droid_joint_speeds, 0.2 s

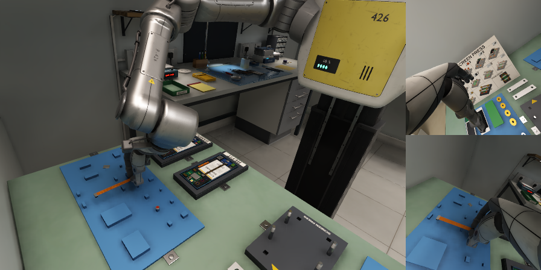R joints 87 33 -108 70 -103 87 -22, 673 -211 835, 20 -4 -98, -11 -99 2, 0, tips 18 41 123, 19 62 125, 7 47 69, -11 45 61. L joints 53 77 -36 132 64 -85 64, 589 307 1111, 0 0 -100, -100 0 0, 104, tips 9 10 133, 25 -112 135, 7 -113 135, -11 -113 131. Torso joints 723. Base. Camera 849 219 1229, -60 -63 -50, -75 65 7

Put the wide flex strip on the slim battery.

[0.09, 0.10, -0.02, 0.74, 0.04, 0.21, 0.62, 1.00, 0.000, 0.000, 0.000, 0.000, 0.000, 0.000, 0.000, 0.005, -0.008, -0.005, 0.008, -0.008, 0.00, 0.00, 0.00, -0.01, 0.00, 0.00, 0.00, 0.00, 0.000, 0.000, 0.000, 0.000, 0.000, 0.000, 0.000, 0.000, 0.000, 0.000, 0.000, 0.000, 0.000, 0.000, 0.000, 0.00]
